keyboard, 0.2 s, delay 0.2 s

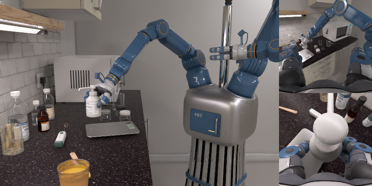R -199 255 1103, -53 69 -50, -69 0 72, 58, tips 0 -41 116, 15 39 118, -16 39 118. L 342 38 1095, -84 7 54, 54 -1 84, 115, tips 0 72 116, 15 -71 117, -15 -71 117. Camera 379, 0 19 98, 100 0 0

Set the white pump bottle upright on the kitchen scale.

R> d20 f6 s16 q1 x15
